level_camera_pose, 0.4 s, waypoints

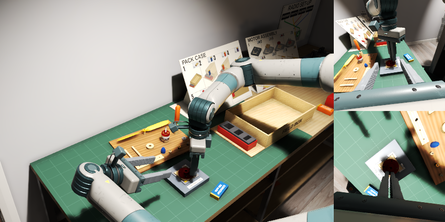R 131 788 804, 0 100 0, 7 0 100, 5. L 7 698 723, 71 37 60, 65 0 -76, 70. Base. Camera 835, 3 56 83, 100 -5 0
R533697451500600500507500600005 L502674431571537560565500424070 B500500500

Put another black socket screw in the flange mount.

R533697451500600500507500600020
